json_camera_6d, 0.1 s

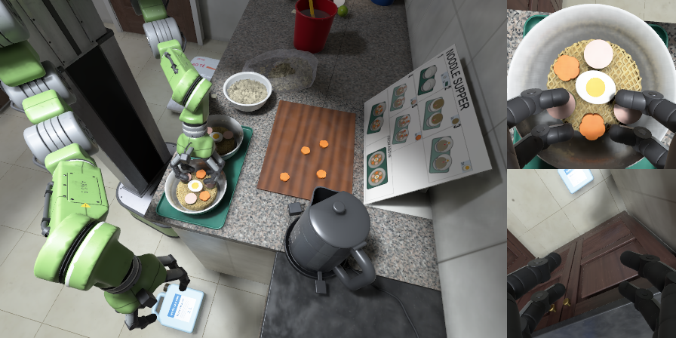R -185 254 514, 11 61 79, 68 -62 38, 59, tips 18 -38 147, 18 37 147, -18 37 147, -18 -37 147. L -155 27 719, -8 79 61, -98 -16 8, 40, tips 18 28 131, 18 -28 131, -18 -24 128, -18 25 128. Base. Camera 1488, 1 -52 -86
{"right": {"position": [-0.185, 0.254, 0.514], "rotation": [-0.722, -0.492, 0.486, 0.682, -0.623, 0.383], "gripper": 0.059, "thumb": [0.018, -0.038, 0.147], "index": [0.018, 0.037, 0.147], "middle": [-0.018, 0.037, 0.147], "ring": [-0.018, -0.037, 0.147]}, "left": {"position": [-0.155, 0.027, 0.719], "rotation": [-0.164, 0.590, -0.791, -0.983, -0.161, 0.084], "gripper": 0.040, "thumb": [0.018, 0.028, 0.131], "index": [0.018, -0.028, 0.131], "middle": [-0.018, -0.024, 0.128], "ring": [-0.018, 0.025, 0.128]}, "base": [0.000, 0.000, 0.000]}

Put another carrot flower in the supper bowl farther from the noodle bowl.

{"right": {"position": [-0.185, 0.254, 0.514], "rotation": [-0.722, -0.491, 0.487, 0.682, -0.623, 0.383], "gripper": 0.060, "thumb": [0.018, -0.038, 0.147], "index": [0.018, 0.038, 0.147], "middle": [-0.018, 0.038, 0.147], "ring": [-0.018, -0.038, 0.147]}, "left": {"position": [-0.133, 0.018, 0.706], "rotation": [-0.187, 0.574, -0.797, -0.979, -0.181, 0.099], "gripper": 0.040, "thumb": [0.018, 0.028, 0.131], "index": [0.018, -0.028, 0.131], "middle": [-0.018, -0.027, 0.130], "ring": [-0.018, 0.028, 0.130]}, "base": [0.000, 0.000, 0.000]}
